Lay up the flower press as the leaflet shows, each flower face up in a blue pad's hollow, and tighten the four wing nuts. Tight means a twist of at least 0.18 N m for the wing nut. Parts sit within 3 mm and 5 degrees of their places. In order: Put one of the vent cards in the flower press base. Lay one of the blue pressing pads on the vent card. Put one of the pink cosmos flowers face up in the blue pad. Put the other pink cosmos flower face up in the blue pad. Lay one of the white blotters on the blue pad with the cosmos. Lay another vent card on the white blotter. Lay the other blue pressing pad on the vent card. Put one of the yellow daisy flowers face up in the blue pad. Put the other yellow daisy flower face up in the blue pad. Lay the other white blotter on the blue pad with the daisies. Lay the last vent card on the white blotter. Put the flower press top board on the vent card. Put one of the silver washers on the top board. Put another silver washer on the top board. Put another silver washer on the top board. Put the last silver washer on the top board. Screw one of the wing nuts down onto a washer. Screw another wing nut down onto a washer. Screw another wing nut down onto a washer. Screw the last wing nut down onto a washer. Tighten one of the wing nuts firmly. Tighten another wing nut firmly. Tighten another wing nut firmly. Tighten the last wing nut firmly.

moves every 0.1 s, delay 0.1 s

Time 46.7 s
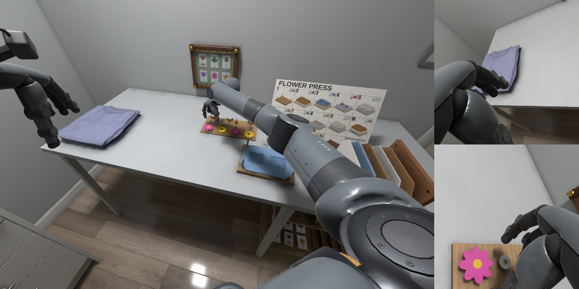C543 R492621427500600500435500576043t517506624i527586625m506544575r487540567e546567329 L421550317500600499537500407096t517513622i529394623m506393625r482393621e376544235 E478543

R491493492
R495506495
R498509499
hold
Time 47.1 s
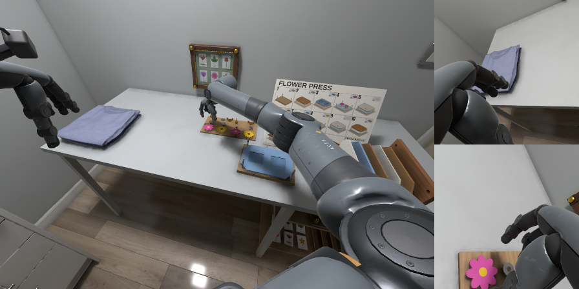C543 R489619425500600500435500576043t517506624i527586625m506544575r487540567e549566330 L421550317500600499537500407096t517513622i529394623m506393625r482393621e376544235 E478543

R500500500
hold
R500501499
R500510500501500501500
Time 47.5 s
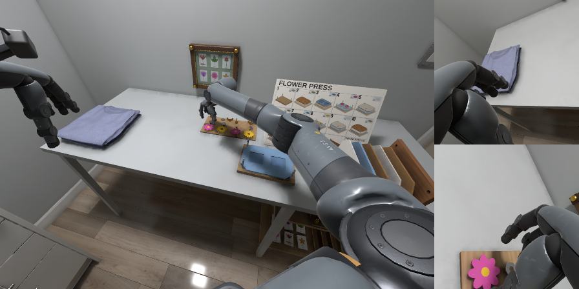C543 R488620425500600500435500576043t517506624i527586625m506544575r487540567e549567329 L421550317500600499537500407096t517513622i529394623m506393625r482393621e376544235 E478543

R500519500
R500521499501500501500
R500518499
R500515500501500501500
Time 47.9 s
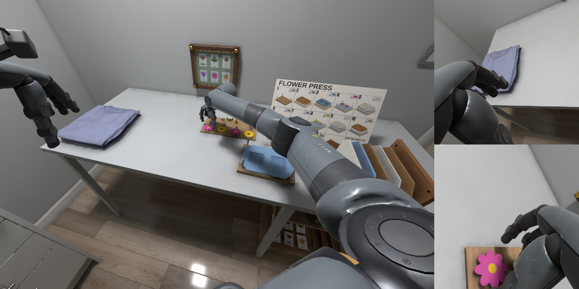C543 R488626424499600501435499576043t517506624i527586625m506544575r487540567e549570328 L421550317500600499537499407096t517513622i529394623m506393625r482393621e376544235 E478543

R500512500
R500507500
hold
hold
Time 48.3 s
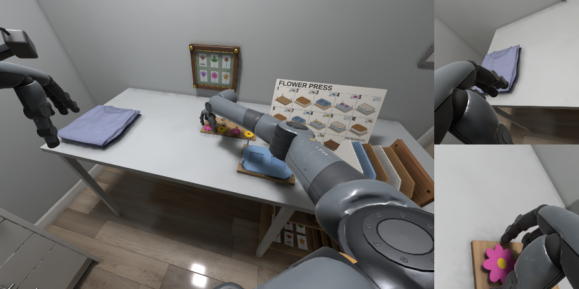C543 R488631425498600502435497576043t517506624i527586625m506544575r487540567e548572328 L421550317500600499537500407096t517513622i529394623m506393625r482393621e376544235 E478543

Rt500501500i500497500
Rt500504500i500495500
Ri500495500
Ri500495500
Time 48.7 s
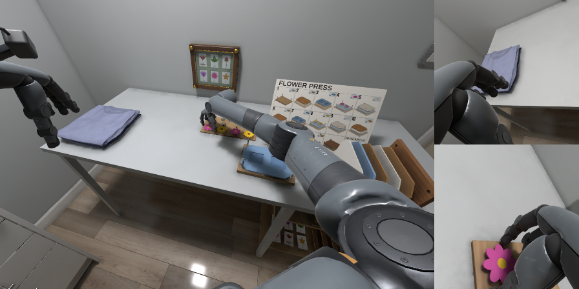C543 R488631425498600502435498576040t517507623i527583625m506544575r487540567e548572328 L421550317500600499537500407096t517513622i529394623m506393625r482393621e376544235 E478543

R500500500t500503500i500495500
Rt500503500i500495500
Rt500503500i500495500
Rt500504500i500495500
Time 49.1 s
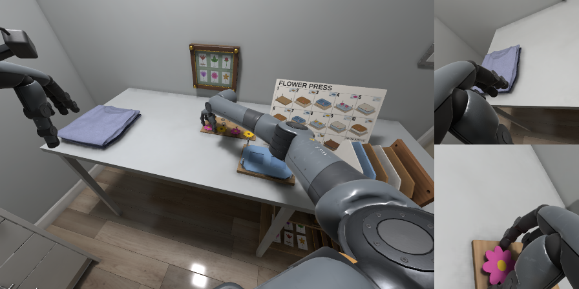C543 R488631425498600502435497576034t517510623i526577625m506544575r487540567e548572328 L421550317500600499537500407096t517513622i529394623m506393625r482393621e376544235 E478543

Rt500501500i500498500
Rt500503500i500497499m500500497r500500498
Rt501505500i500495499r500500497
Rm500500497
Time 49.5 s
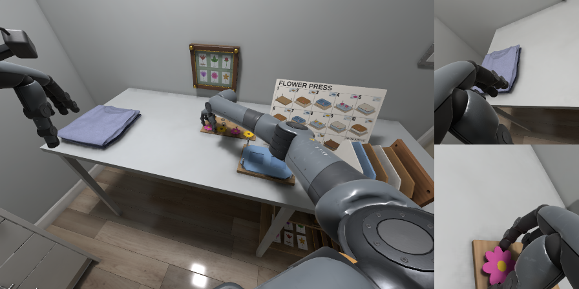C543 R488631425498600502435497576033t517510624i526576625m506544573r487540566e548572328 L421550317500600499537500407096t517513622i529394623m506393625r482393621e376544235 E478543

Ri500496500m500500497r500500497
hold
hold
R500492499
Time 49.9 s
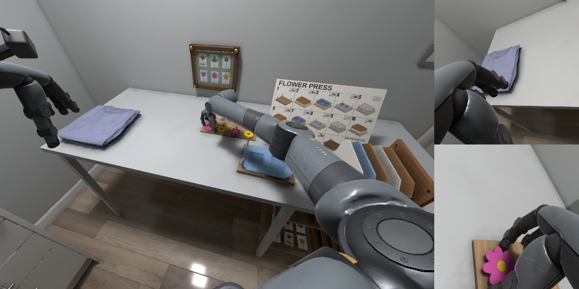C543 R488631425498600502435497576033t517511624i526576625m506544570r487540562e548572328 L421550317500600499537500407096t517513622i529394623m506393625r482393621e376544235 E478543

R501484498500499500500
R503481493500495500500
R505482485500491500500t500504500m500500499r500501499
R507488477500487500500
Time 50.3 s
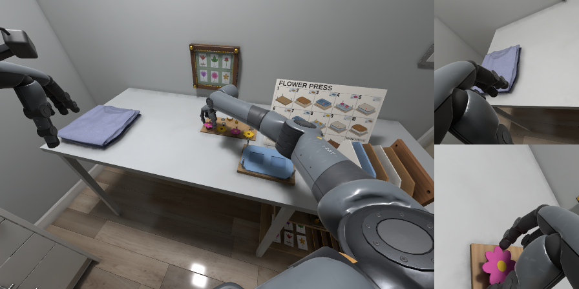C543 R489625422498600502431497572033t517511624i526576625m506544570r487540562e552570328 L421550317500600499537499407096t517513622i529394623m506393625r482393621e376544235 E478543

R510493471500484499500e534497495
R512495468499482499500e534497492
R512495468499481500500e530497492
R513496469499481500500
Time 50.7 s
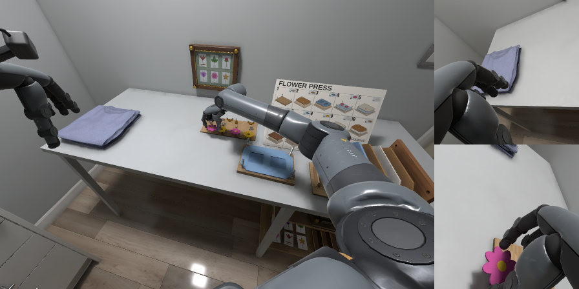C543 R493622410499600502416498554033t516511624i526576625m506544569r487541561e567570326 L421550317500600499537500407096t517513622i529394623m506393625r482393621e375544235 E478543

R516495470499481500500
R519495470499480500500
R520495471499481500500
R522495472499481500500
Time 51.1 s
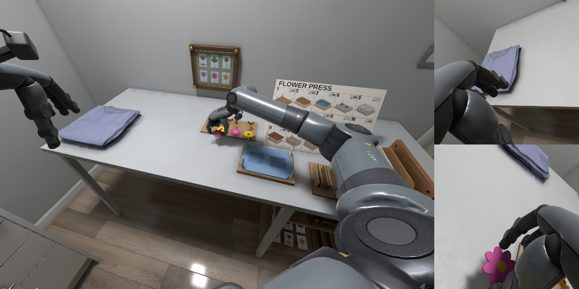C543 R501620397498600502404498527033t516511624i526576625m506544569r487541561e579569322 L421550317500600499537499407096t517513622i529394623m506393625r482393621e376544235 E478543

R524494472499481499500
R524494473499481499500
R525495474498481500500
R527495476498481500500e515492491
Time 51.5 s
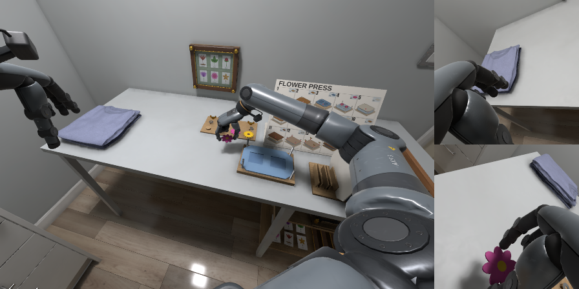C543 R511617384499600502400499499033t516511624i526576625m506544569r487541561e588567317 L421550317500600499537499407096t517513622i529394623m506393625r482393621e376544235 E478543

R527495478499481499500e514491491
R528495481499481499500e511492493
R529495482499481500500
R530495484499481500500
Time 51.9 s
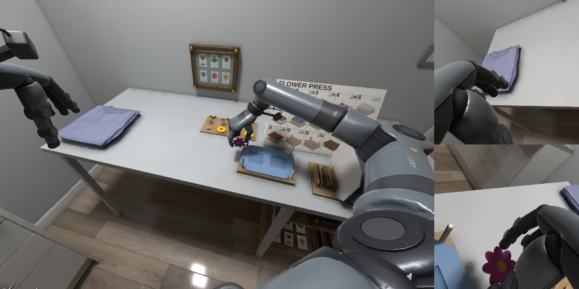C543 R523615375499600501404500471033t516511624i526576625m506544569r487541561e595563313 L421550317500600499537499407096t517513622i529394623m506393625r482393621e376544235 E478543

R530495485499481499500
R531499486499481499500
R529503488499483500500
R519513492499489500500
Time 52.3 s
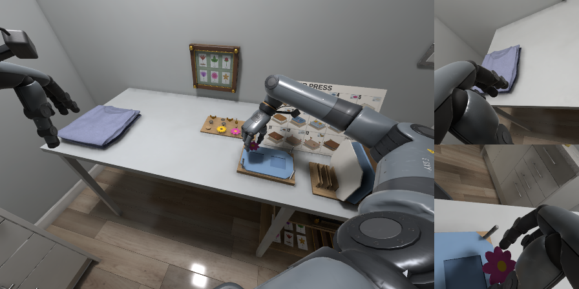C543 R536614369500600501416500445033t516511624i526576625m506544569r487541561e599560309 L421550317500600499537500407096t517513622i529394623m506393625r482393621e376544235 E478543

R509520497499495499500
R502515499
R500505500
R500500500500500500500
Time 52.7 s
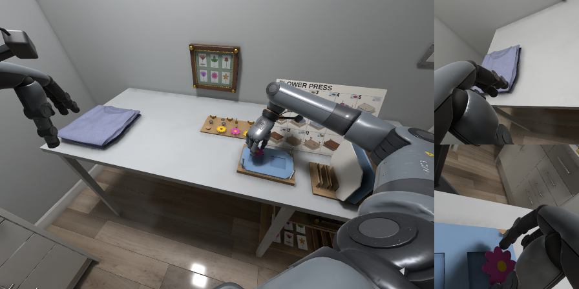C543 R540620367500600500421500439033t516511624i526576625m506544569r487541561e599562308 L421550317500600499537499407096t517513622i529394623m506393625r482393621e376544235 E478543

hold
R500501500
R500506499500501500500
R500511498500502500500
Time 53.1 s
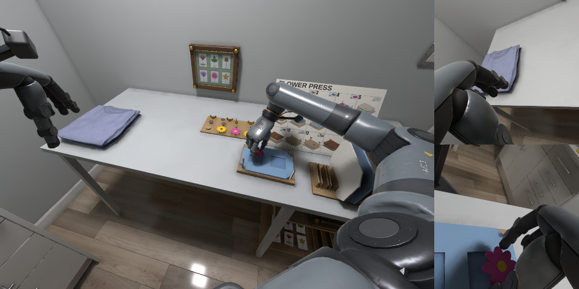C543 R540620367500600500421500439033t516511624i526576625m506544569r487541561e599562309 L421550317500600499537500407096t517513622i529394623m506393625r482393621e376544235 E478543

R500511499
R500509499500501500500
R500508499t502505500
R500507500
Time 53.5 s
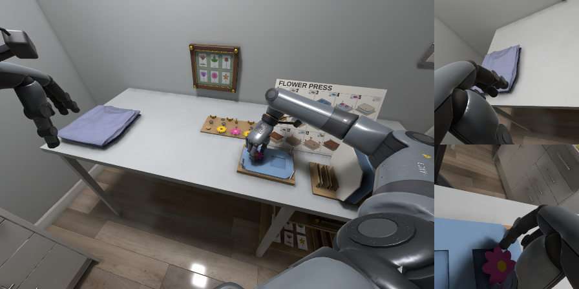C543 R540625367500600500419500441033t516511624i526576625m506544569r487541561e599564308 L421550317500600499537500407096t517513622i529394623m506393625r482393621e376544235 E478543

R500504500
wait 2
Rt500503500i500497500
Rt500501500i500499500
Rt500499500i500501500
Rt500499500
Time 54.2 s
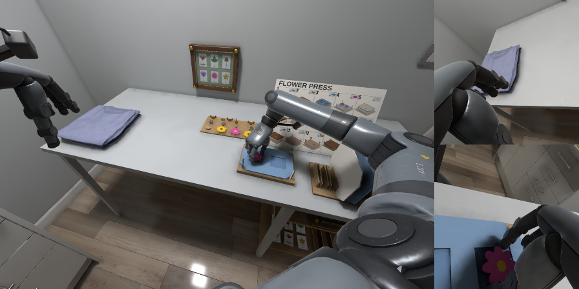C543 R540626367500600500419500441033t517510624i526576625m506544569r487541561e599565308 L421550317500600499537500407096t517513622i529394623m506393625r482393621e376544235 E478543

Rt500498500i500502500
Rt500497500i500503500
Rt500494500i501508500m500500501r500500501
Rt500496500i501511500m500500503r500499503
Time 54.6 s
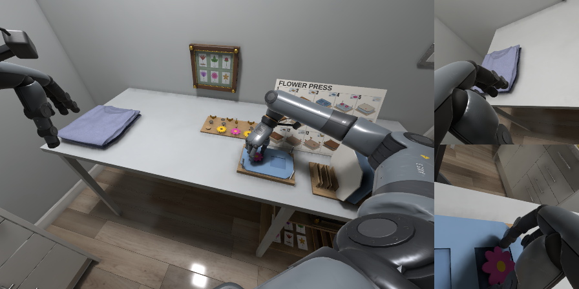C543 R540626367500600500419500441036t517508624i526578625m506544569r487541561e599565308 L421550317500600499537500407096t517513622i529394623m506393625r482393621e376544235 E478543

Rt500499500i501510500m500500504r500499504
Rt500502500i500503500m500500504
R500499500i500499500m500500503r500500502
R500494500i500497500
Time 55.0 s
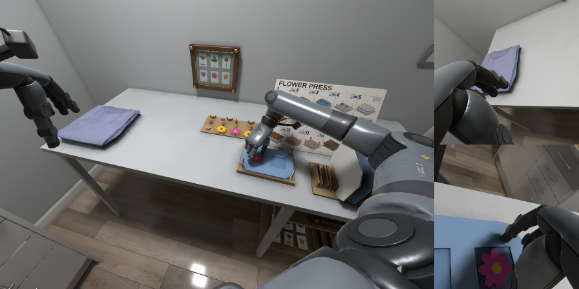C543 R540626367500600500419500441044t517505624i527589625m506544573r487540565e599565308 L421550317500600499537500407096t517513622i529394623m506393625r482393621e376544235 E478543

R500487500r500500501
R500480500
R500475500e502488500
R500478500e501488501
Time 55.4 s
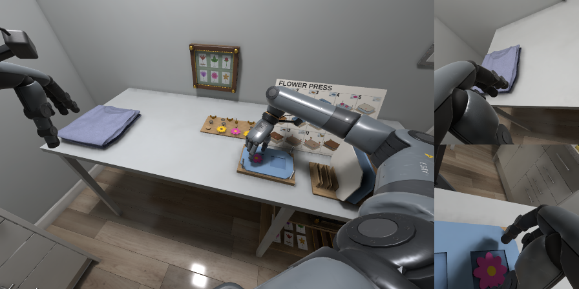C543 R540621367500600500419500441042t517507624i527586625m506544574r487540566e600563308 L421550317500600499537499407096t517513622i529394623m506393625r482393621e376544235 E478543

R500484500
R500492500
R500498500
hold
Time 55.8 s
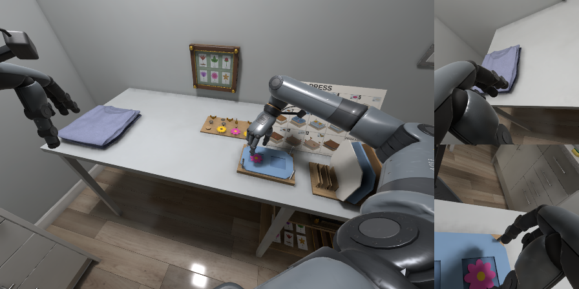C543 R540614367500600500419500441042t517507624i527586625m506544574r487540566e600559308 L421550317500600499537500407096t517513622i529394623m506393625r482393621e376544235 E478543

hold
R499499503500504500500
R497497508500508500500
R496495513500512500500
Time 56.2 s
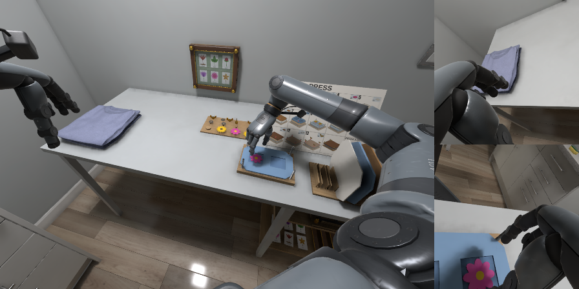C543 R540614368500600500417500444042t517507624i527586625m506544574r487540566e600559308 L421550317500600499537500407096t517513622i529394623m506393625r482393621e376544235 E478543

R495494516500515500500
R494494518501517500500
R493494518501518500500
R494495518500518500500
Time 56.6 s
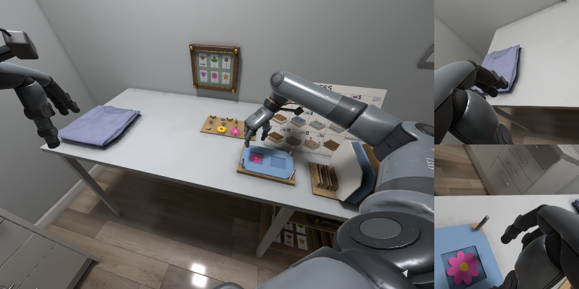C543 R537611375500600500406500465042t517507624i527586625m506544574r487540566e599559309 L421550317500600499537500407096t517513622i529394623m506393625r482393621e376544235 E478543

R494496518500518500500
R494496519501518500500
R494497520501517500500
R493498520501517500500
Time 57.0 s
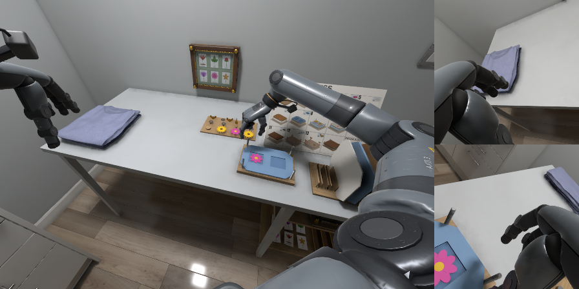C543 R535609383500600500400500492042t517507624i527586625m506544574r487540566e598559310 L421550317500600499537500407096t517513622i529394623m506393625r482393621e376544235 E478543

R493499520501518500500e497498503
R493499521501518501500e496498504
R493500521501517501500e494500506
R493501521501517500500
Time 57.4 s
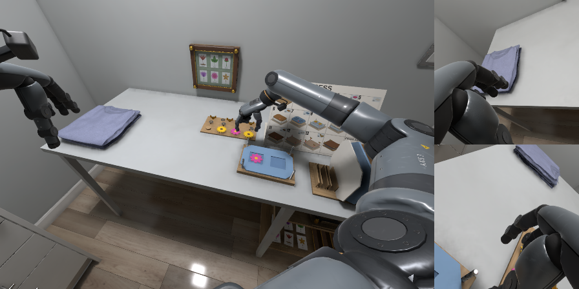C543 R531609393500600500402500519042t517507624i527586625m506544574r487540566e596559312 L421550317500600499537500407096t517513622i529394623m506393625r482393621e376544235 E478543

R493501520501518500500
R493502520500518500500
R494503519500517500500
R494505519501517500500
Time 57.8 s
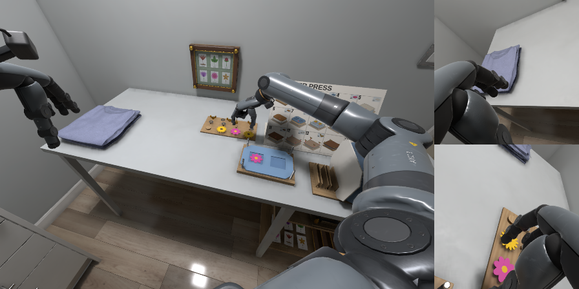C543 R528610402500600499411500545042t517507624i527586625m506544574r487540566e593560314 L421550317500600499537500407096t517513622i529394623m506393625r482393621e376544235 E478543

R494505519501518500500
R494506518501518500500
R493507517501517500500
R494508517501517500500
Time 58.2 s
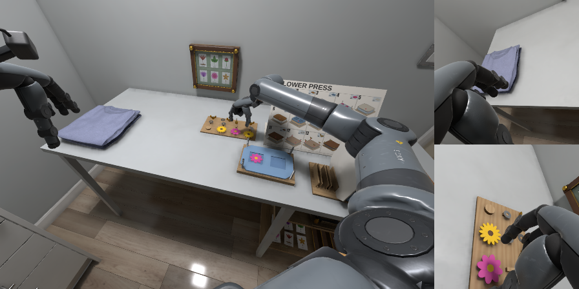C543 R526612410500600500426500567042t517507624i527586625m506544574r487540566e589562317 L421550317500600499537500407096t517513622i529394623m506393625r482393621e376544235 E478543

R495510517500517499500
R496514512500512499500
R498518506501506500500
R500513501
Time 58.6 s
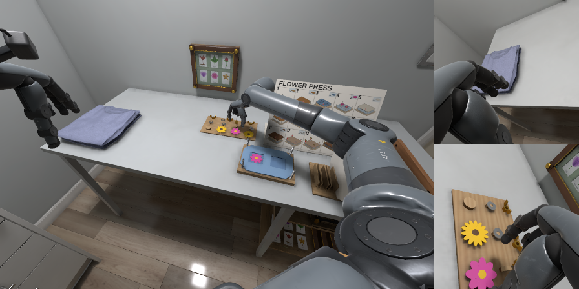C543 R523618416500600499441501581042t517507624i527586625m506544574r487540566e584565320 L421550317500600499537500407096t517513622i529394623m506393625r482393621e376544235 E478543

hold
R500500499
hold
R500500500
hold
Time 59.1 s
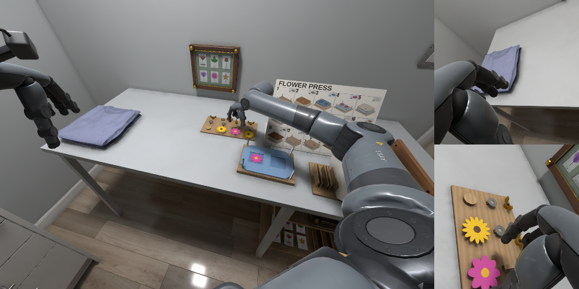C543 R523620416500600500442500581042t517507624i527586625m506544574r487540566e584566320 L421550317500600499537500407096t517513622i529394623m506393625r482393621e376544235 E478543

hold
R501499500
hold
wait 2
R500507500e500499500
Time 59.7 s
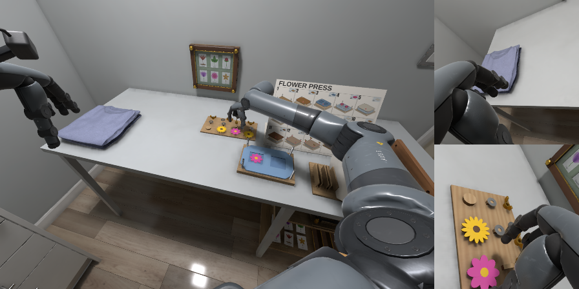C543 R524620416500600500442500581042t517507624i527586625m506544574r487540566e584566320 L421550317500600499537500407096t517513622i529394623m506393625r482393621e376544235 E478543

R500515500501500501500
R500518500
R500518499501500501500
R500515499
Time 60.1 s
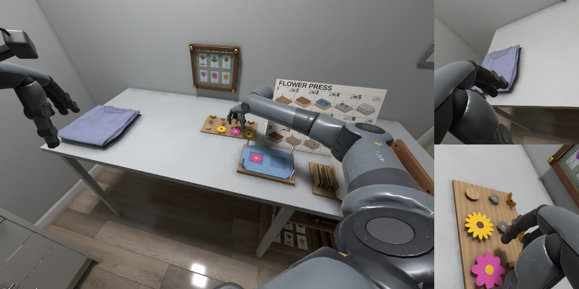C543 R524625416499600501442499581042t517507624i527586625m506544574r487540566e584567319 L421550317500600499537499407096t517513622i529394623m506393625r482393621e376544235 E478543

R500511500
R500510500
R500509500
R500505500501500500500
